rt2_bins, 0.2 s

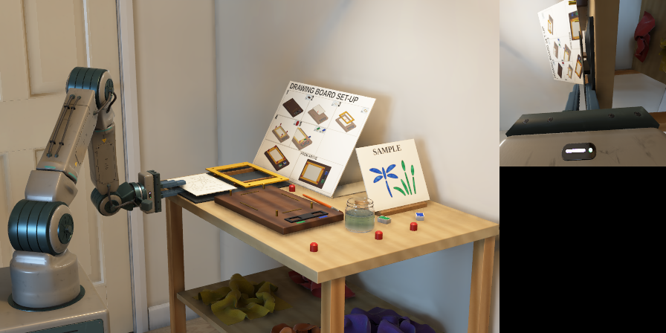R 504 383 22, 99 13 1, 1 0 -100, 12. Base. Camera -151 -1617 631, 39 89 -25, 92 -40 -1

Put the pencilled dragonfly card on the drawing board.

0 128 128 128 128 128 128 255 128 128 128
